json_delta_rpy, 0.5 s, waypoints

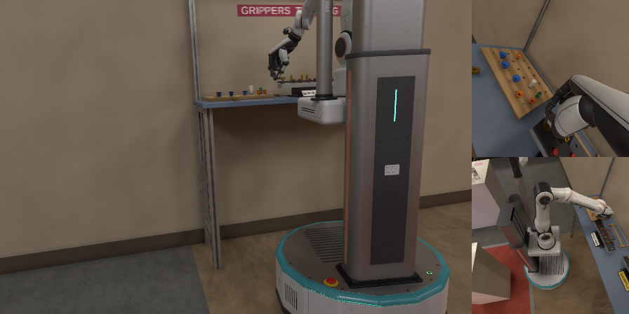R 554 182 955, 3 2 -100, 80 60 4, 0, tips 26 67 167, 27 85 177, 8 57 91, -14 53 84, -30 53 78. Base. Camera -1202 553 934, 97 -7 -21, -9 -100 -5

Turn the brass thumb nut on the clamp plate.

{"arm": {"position": {"x": -21.5, "y": -24.4, "z": -0.8}, "rotation": {"roll": 0.2, "pitch": 0.0, "yaw": 0.0}, "thumb": {"thumb_x": 5.5, "thumb_y": -2.0, "thumb_z": 0.9}, "index": {"index_x": 0.0, "index_y": -0.4, "index_z": -0.4}, "middle": {"middle_x": 0.0, "middle_y": 0.0, "middle_z": -0.1}, "ring": {"ring_x": -0.8, "ring_y": -0.8, "ring_z": 0.7}, "little": {"little_x": 0.9, "little_y": -0.3, "little_z": 0.5}}}
